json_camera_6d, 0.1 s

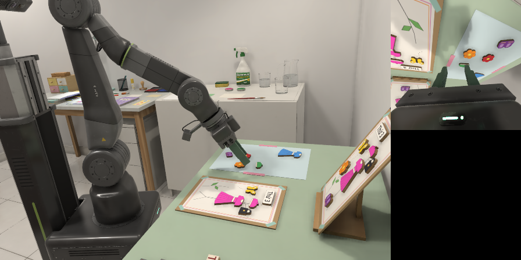R 133 73 789, 62 74 26, 0 -33 94, 42. Base. Camera 391, -10 -94 -33
{"arm": {"position": [0.133, 0.073, 0.789], "rotation": [-0.784, 0.586, 0.206, 0.001, -0.331, 0.944], "gripper": 0.042}, "base": [0.000, 0.000, 0.000]}

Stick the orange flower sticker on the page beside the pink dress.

{"arm": {"position": [0.132, 0.068, 0.814], "rotation": [-0.778, 0.612, 0.142, -0.088, -0.330, 0.940], "gripper": 0.042}, "base": [0.000, 0.000, 0.000]}
